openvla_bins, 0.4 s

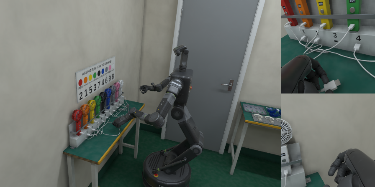R -2 -20 2313, -78 60 14, -40 -66 64, 9, tips 17 30 106, 18 64 108, 6 43 74, -10 40 66, -21 39 59. L -214 290 1852, -34 68 65, 86 -5 50, 4, tips 18 -33 106, 18 -60 108, 6 -44 66, -10 -42 58, -22 -41 53. Base. Camera 1023, 7 -92 -38

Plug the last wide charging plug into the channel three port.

128 128 128 128 128 128 24 128 128 128 128 128 128 128 128 128 128 128 128 128 128 128 104 131 117 144 74 115 0 128 128 128 128 128 128 128 128 128 128 128 128 128 128 128 128 128 128
